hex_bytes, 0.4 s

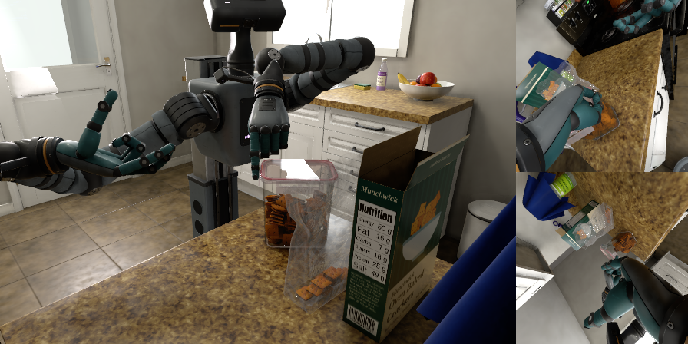R -188 144 560, 72 -66 20, 68 73 -6, 96, tips 15 -12 123, 24 105 124, 6 106 125, -10 40 66, -22 39 59. L 4 258 680, -1 100 -7, 5 7 100, 0, tips 27 -80 92, 21 -105 124, 5 -40 64, -10 -38 59, -21 -38 55. Camera 391, 0 37 93, 100 0 0

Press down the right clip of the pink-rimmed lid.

8007F87F58008008000008008008008008008008008008008008008008008008006829C96B2969806801FFF800800800800800800800800800800800800800800800
